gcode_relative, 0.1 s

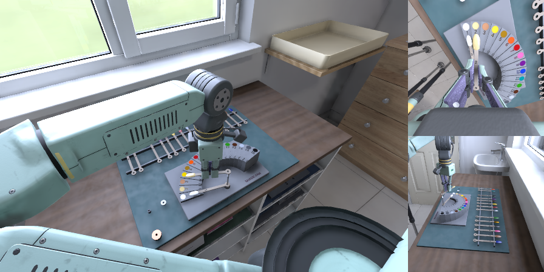R 522 -81 114, 0 0 -100, 87 -49 0, 7. Base. Camera 273 91 546, 60 -38 -70, -57 -82 -3

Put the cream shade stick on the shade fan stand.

G91 G1 X0.0 Y0.0 Z-1.5 A0.0 B0.0 C0.0 S0.4
